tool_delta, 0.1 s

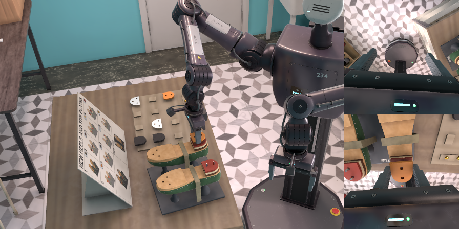R -9 1243 1237, 0 100 0, -27 0 96, 48. L 276 1132 905, 0 100 0, -90 0 43, 110. Base. Camera 2241, -5 67 74, 100 8 0

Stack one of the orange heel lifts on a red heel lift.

R500500507500500500488 L500500500 B500500500
